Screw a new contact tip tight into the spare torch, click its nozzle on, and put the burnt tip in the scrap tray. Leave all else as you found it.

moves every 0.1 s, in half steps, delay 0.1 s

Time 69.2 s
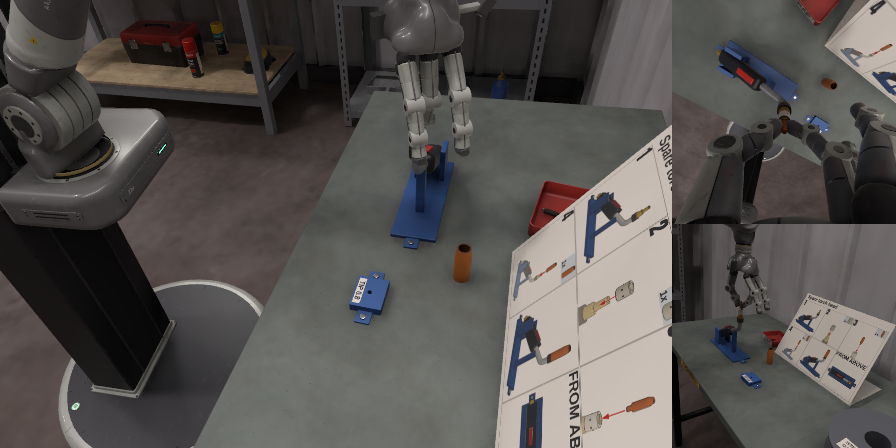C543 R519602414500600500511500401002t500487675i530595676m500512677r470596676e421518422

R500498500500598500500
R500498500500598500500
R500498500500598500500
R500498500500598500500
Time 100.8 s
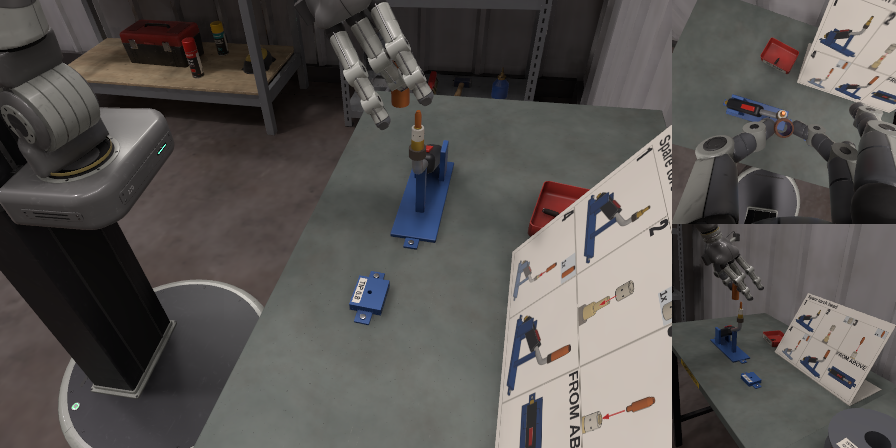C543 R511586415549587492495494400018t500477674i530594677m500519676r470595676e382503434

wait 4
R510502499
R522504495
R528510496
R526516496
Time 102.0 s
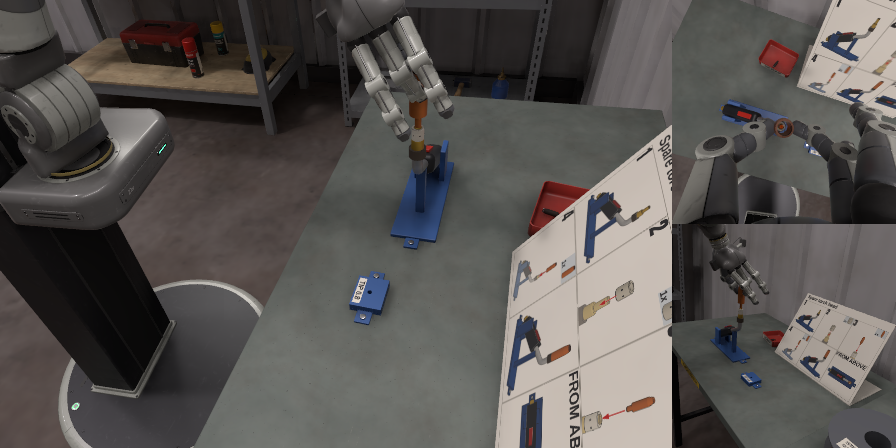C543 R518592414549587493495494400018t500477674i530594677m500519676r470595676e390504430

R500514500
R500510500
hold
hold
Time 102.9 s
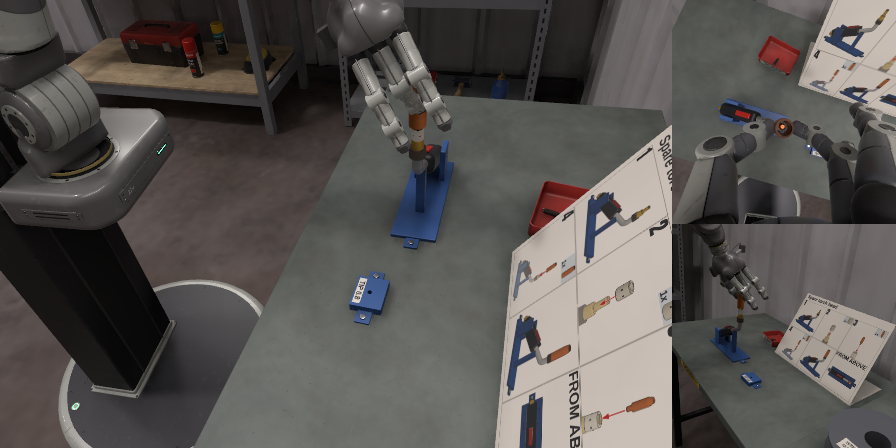C543 R517595414549587493495494400018t500477674i530594677m500519676r470595676e390504430

R500512500
R500512500
R500508500
hold
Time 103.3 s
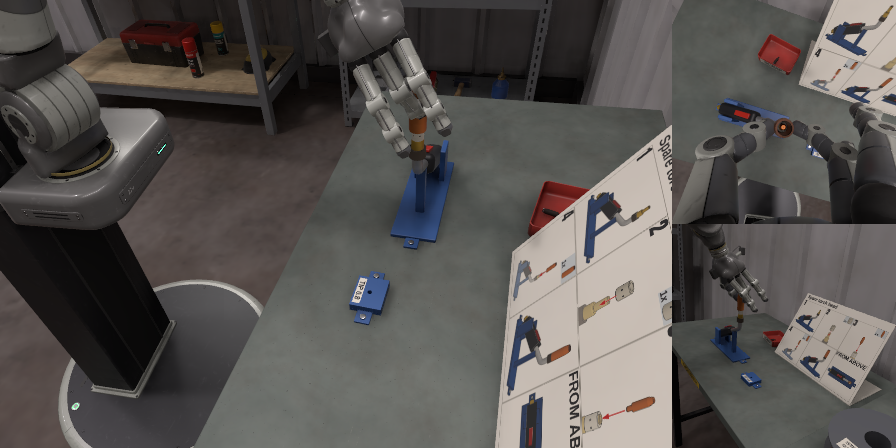C543 R518598414549587493495494400018t500477674i530594677m500519676r470595676e391504430

hold
hold
R500508500
R500518500
R500522500
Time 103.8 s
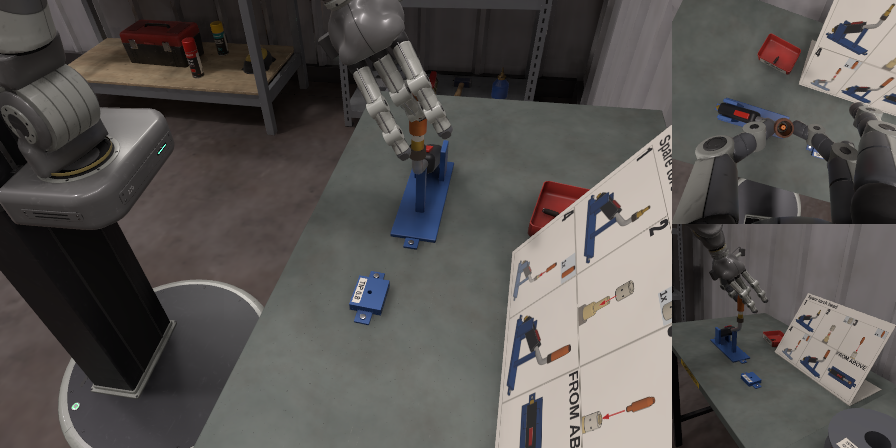C543 R518598415549587493495494400018t500477674i530594677m500519676r470595676e391505430

R498520500e507502488
R498518500e507502488
R500520500e506504494
R500524502
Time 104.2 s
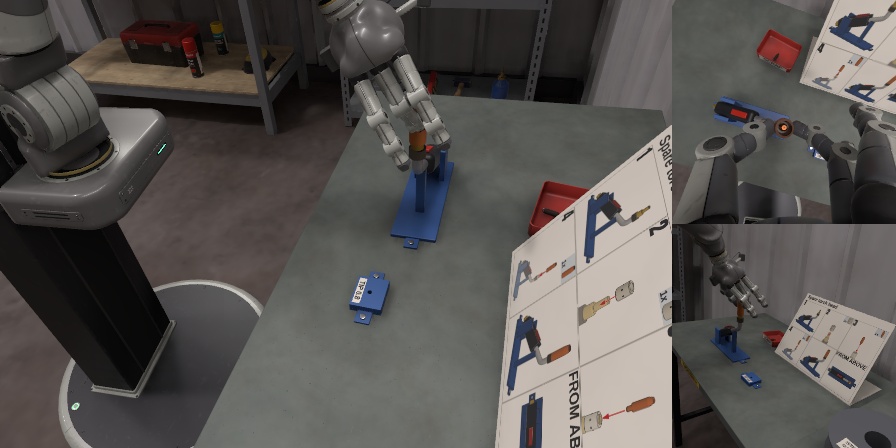C543 R518603414549587492495494400018t500477674i530594677m500519676r470595676e393505428

R500522500m500456474
R498522500
R498524500
R500518500
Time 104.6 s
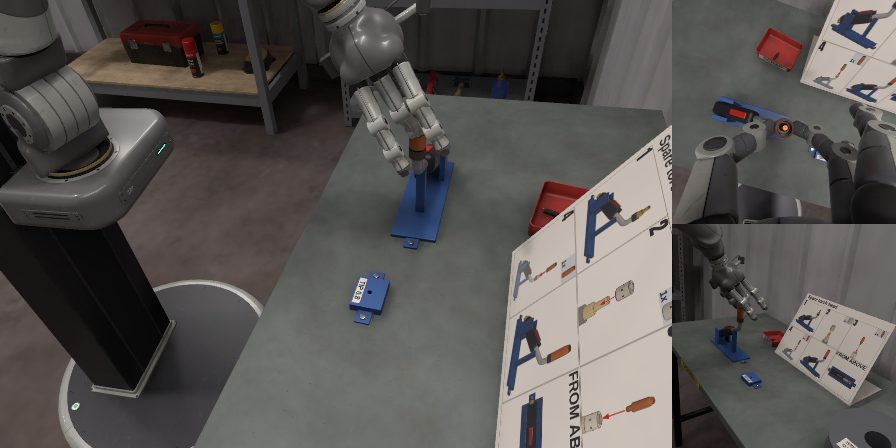C543 R518605414550586492495494400018t500477674i530594677m500519676r470595676e393505427

hold
hold
R500506500
R500496502
R500496502
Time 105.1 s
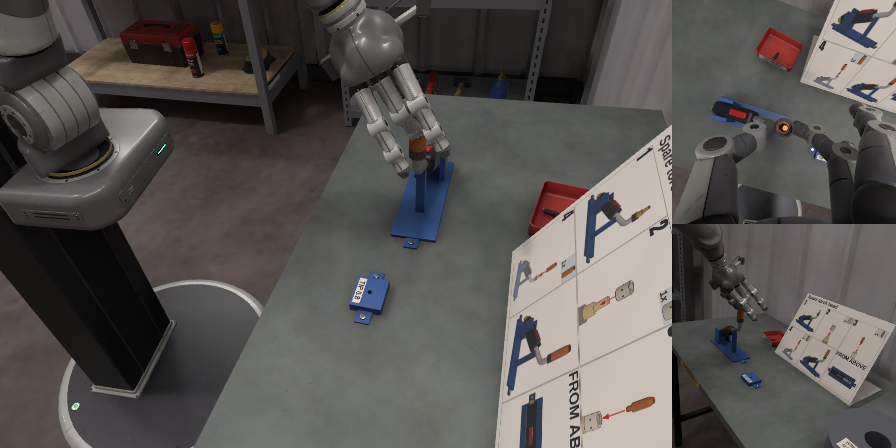C543 R518605414550587492495494400018t500477674i530594677m500519676r470595676e393505428

R498496502
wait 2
R500498502t500515495m500475489
Rt500501500m500499500
Rt500499500m500501500
R500498500t500498500m500502500
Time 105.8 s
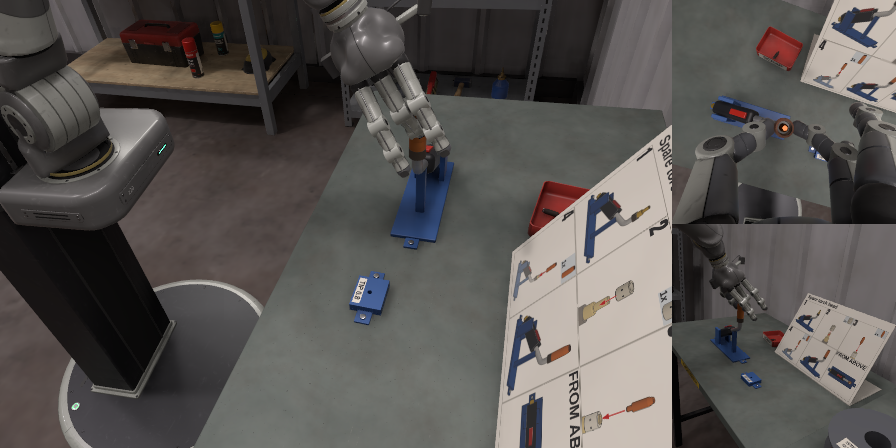C543 R518605414549587492495494400020t500476675i530594677m500520677r470595676e393505428

R500482500t500496499m500502499
R500462500t500491500i500509496m500508500r500508496
R496450500t500482501i500517491m500520501r500519490
R492448500t500480501i500523486m500522501r500520488
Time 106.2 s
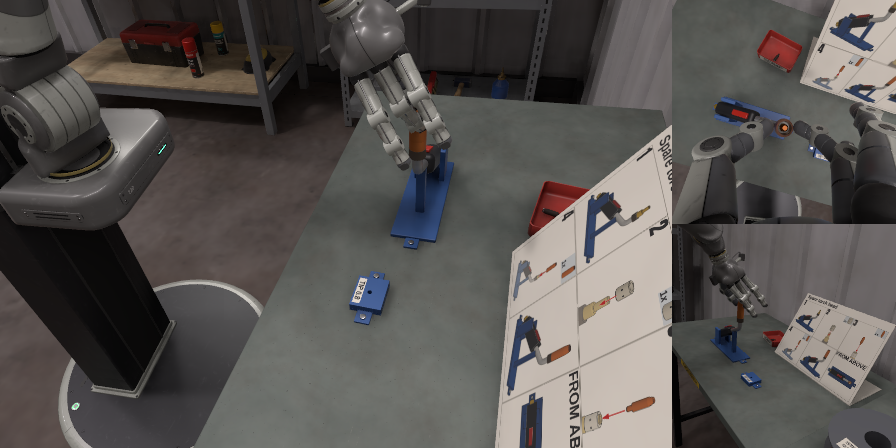C543 R518599415549587493495494400033t500470675i530599675m500527677r470599674e391505429

R468448504t500485501i500519487m500515501r500516489
R441448509m500507500r500511491
R423454511i500506494r500509493
R421468511i500504496r500506495
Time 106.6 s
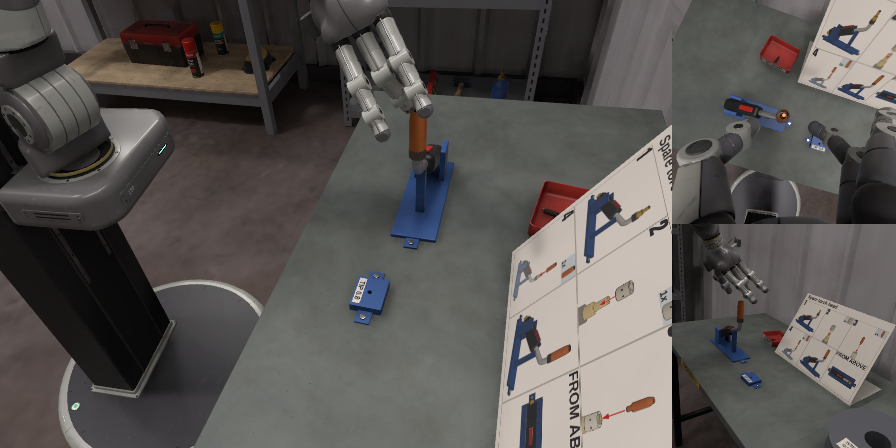C543 R508588416550586492495494400068t500454676i530621661m500545678r470620661e377502437

R435482508i500504496
R454490505i500505496
R478496503r500503497
Ri500504496
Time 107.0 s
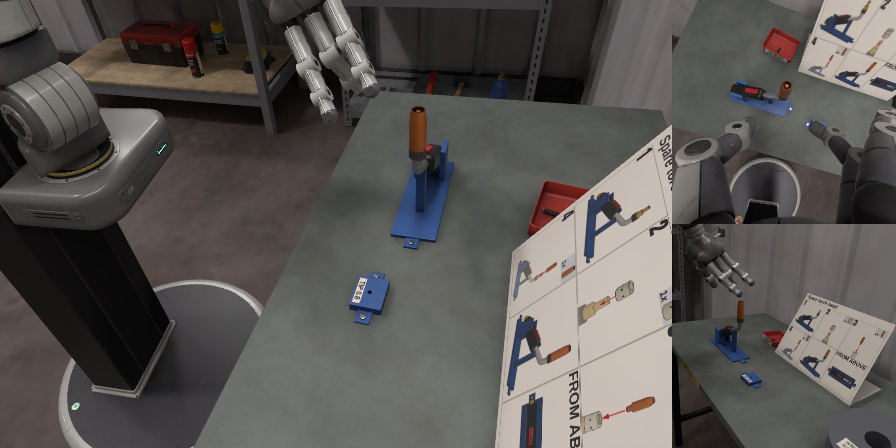C543 R496584418550586492495494400069t500453676i530622659m500546678r470621660e367502443

hold
R500500500i500501499r500505496
hold
Rr500502498
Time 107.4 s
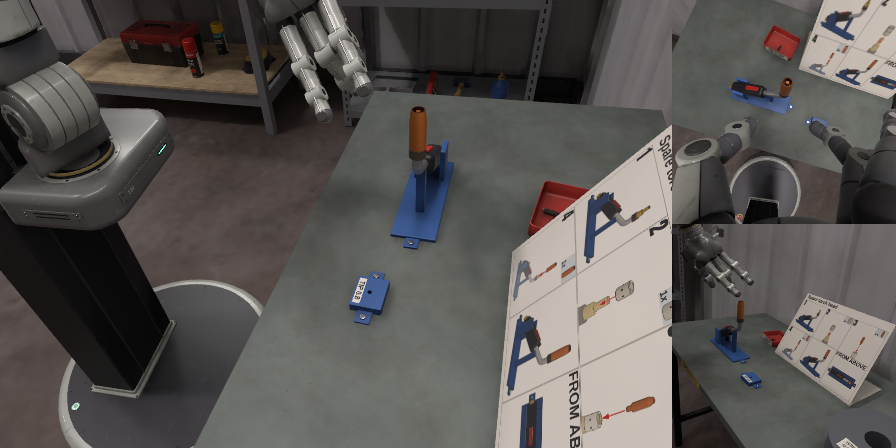C543 R495584418549587493495494400069t500453676i530625657m500546678r470623659e367502443

hold
hold
hold
hold
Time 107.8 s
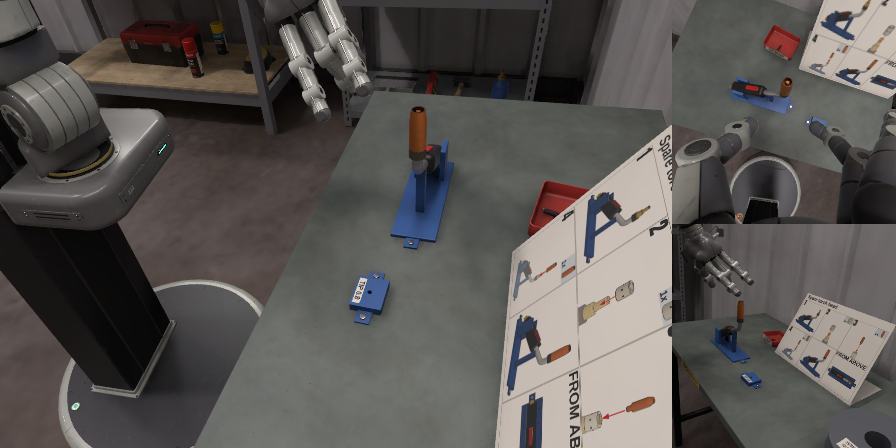C543 R495584418549587493495494400069t500453676i530625657m500546678r470625657e367502443

hold
hold
hold
hold
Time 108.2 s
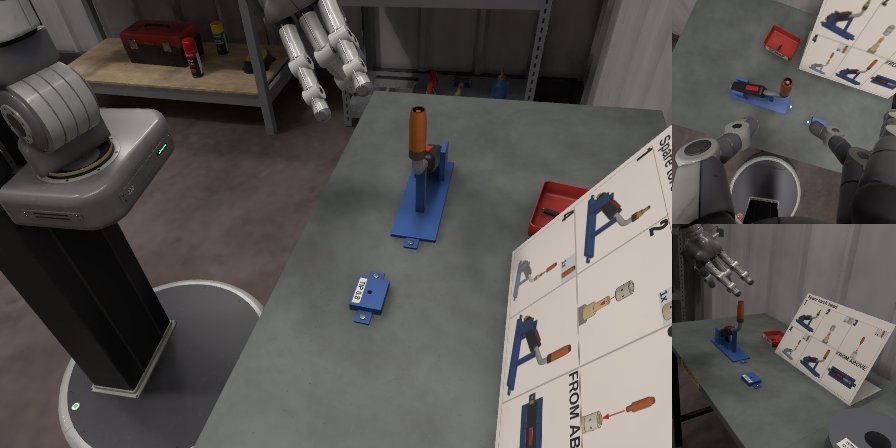C543 R495584418549587493495494400069t500453676i530625657m500546678r470625657e367502443

done
